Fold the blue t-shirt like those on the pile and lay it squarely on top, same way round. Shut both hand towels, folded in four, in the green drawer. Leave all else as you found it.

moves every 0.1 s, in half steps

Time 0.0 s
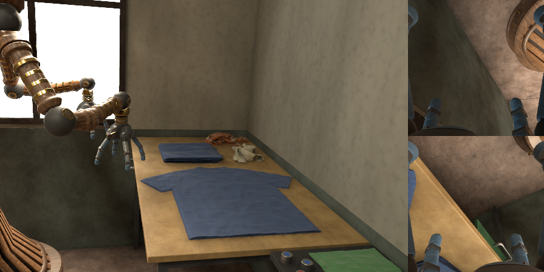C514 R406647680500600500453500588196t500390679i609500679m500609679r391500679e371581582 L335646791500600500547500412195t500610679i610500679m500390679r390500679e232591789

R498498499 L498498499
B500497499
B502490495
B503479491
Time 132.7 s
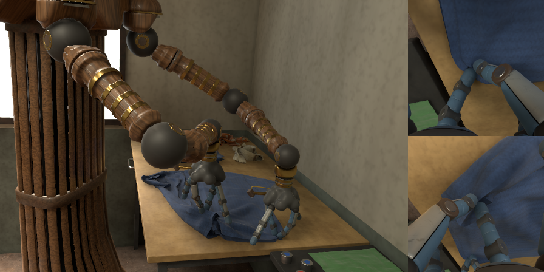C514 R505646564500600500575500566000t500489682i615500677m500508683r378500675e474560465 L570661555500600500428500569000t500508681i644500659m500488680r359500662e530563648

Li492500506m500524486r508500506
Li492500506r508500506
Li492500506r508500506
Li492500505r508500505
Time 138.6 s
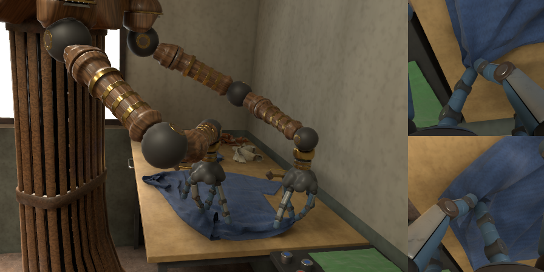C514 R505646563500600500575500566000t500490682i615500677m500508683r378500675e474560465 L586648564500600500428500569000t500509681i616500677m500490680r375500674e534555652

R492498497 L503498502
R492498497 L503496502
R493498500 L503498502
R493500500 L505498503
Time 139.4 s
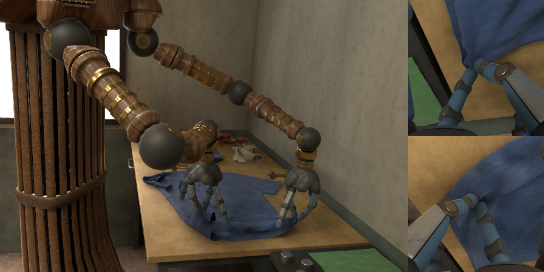C514 R502646563500600500575500566000t500490682i615500677m500508683r378500675e473561464 L588648564500600500428500569000t500509681i616500677m500490680r375500674e534554651

R492500497 L503496502
R493498500 L503496502
R493498500 L502498504
R492498497 L502498504
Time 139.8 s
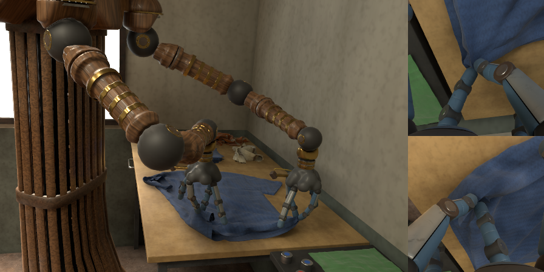C514 R501646562500600500575500566000t500490682i615500677m500508683r378500675e472561463 L589647565500600500428500569000t500509681i616500677m500490680r375500674e534554651

R492500497 L503498502
R492500497 L503498502
R494498498 L503498502
R494498498 L503498502
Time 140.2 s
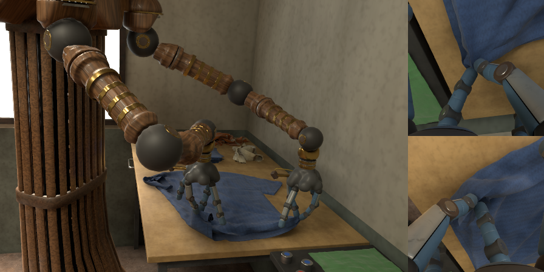C514 R500646561500600500575500566000t500490682i615500677m500508683r378500675e471561463 L591648566500600500428500569000t500509681i616500677m500490680r375500674e534554651

R491498499 L503498502
L502498501
hold
hold
hold
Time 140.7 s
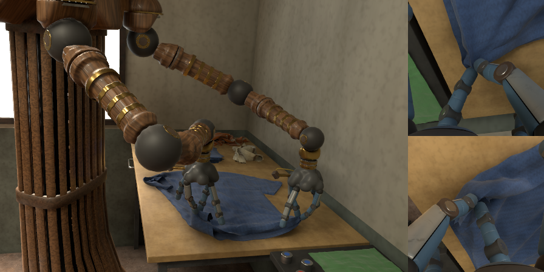C514 R499646561500600500575500566000t500490682i615500677m500508683r378500675e471561462 L591648566500600500428500569000t500509681i616500677m500490680r375500674e535553651

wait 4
R496500499
hold
hold
hold
L499498502
hold
R496498499
R494498498 L499498502
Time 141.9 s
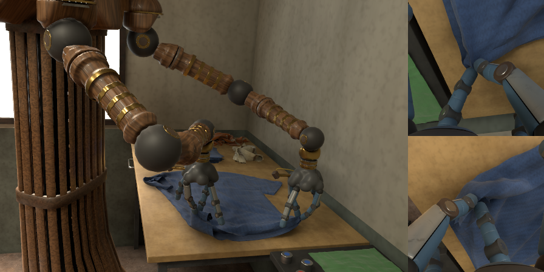C514 R499646561500600500575500566000t500490682i615500677m500508683r378500675e471561462 L592648566500600500428500569000t500509681i616500677m500490680r375500674e535554651

R492500497 L502498501
R491500496 L502498501
R491500496 L500498503
R491498496 L500498503
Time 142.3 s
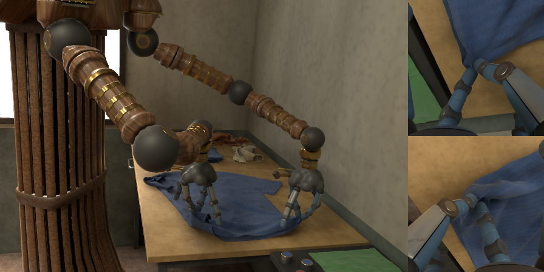C514 R497646560500600500575500566000t500490682i615500677m500508683r378500675e470561461 L592648566500600500428500569000t500509681i616500677m500490680r375500674e535553651

R491498496 L500498503
R491500496 L500496503
R491500496 L500496503
R491498496 L502498501
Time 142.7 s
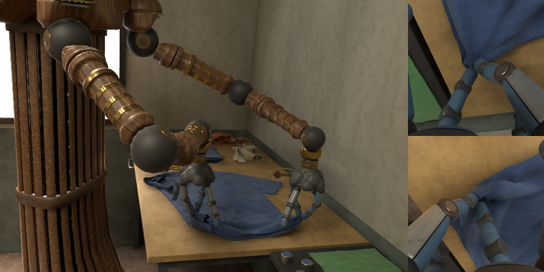C514 R495646559500600500575500566000t500490682i615500677m500508683r378500675e469561460 L593647567500600500428500569000t500509681i616500677m500490680r375500674e535553651

R491498496 L502500501
R491498496 L500498503
R492498497 L500498503
R492500497 L500498503
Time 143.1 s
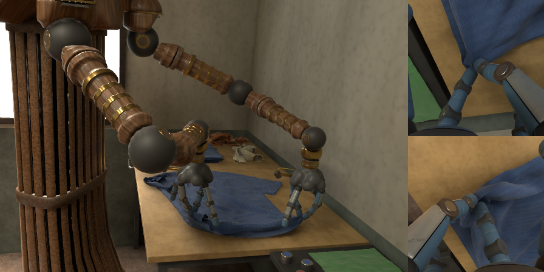C514 R494646559500600500575500566000t500490682i615500677m500508683r378500675e468561459 L594648567500600500428500569000t500509681i616500677m500490680r375500674e535553650

R491500496 L500498503
R490498498 L500498503
R490498498 L500498503
R491500496 L502496501
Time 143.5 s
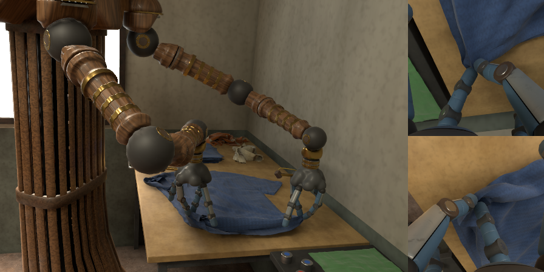C514 R492646558500600500575500566000t500490682i615500677m500508683r378500675e467561458 L594648568500600500428500569000t500509681i616500677m500490680r375500674e535553651

R491500496 L502496501
R491498496 L500498503
R492498497
L499498502
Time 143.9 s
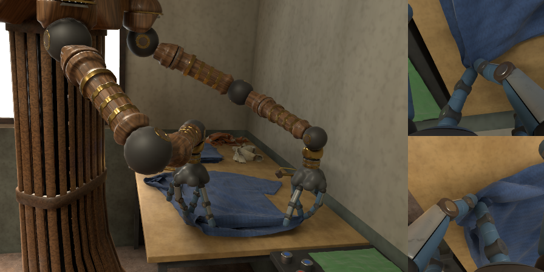C514 R491646557500600500575500566000t500490682i615500677m500508683r378500675e466561457 L595648568500600500428500569000t500509681i616500677m500490680r375500674e535553650

hold
hold
hold
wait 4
R498504496 L501502498
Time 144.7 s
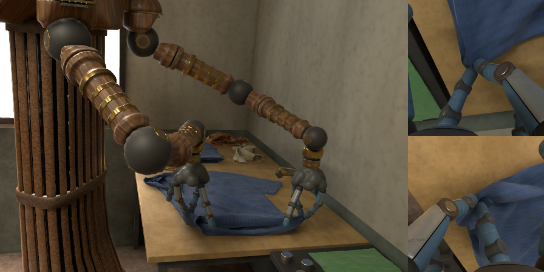C514 R491646557500600500575500566000t500490682i615500677m500508683r378500675e466561457 L595647568500600500428500569000t500509681i616500677m500490680r375500674e535553650

R500508490 L502506497
R501510488 L503510495
R499510487 L503510495
R499512487 L503510495
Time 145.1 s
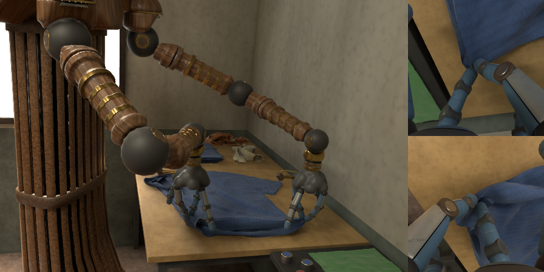C514 R491648554500600500575500566000t500490682i615500677m500508683r378500675e464561456 L596650567499600500428500569000t500509681i616500677m500490680r375500674e534554648

R499512487 L502510497
R498514489e496494492 L502512497
R499514487 L502514497
R499514487 L502514497
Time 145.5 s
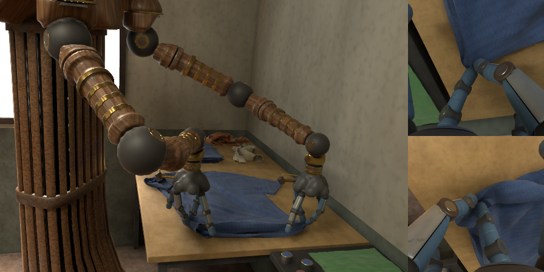C514 R492651552500600500575500566000t500490682i615500677m500508683r378500675e463561454 L597653566499600500428499569000t500509681i616500677m500490680r375500674e534555645

R498516489 L502514497
R498516489 L501512498
R497516490 L500512497e501500481
R499514492 L501512498
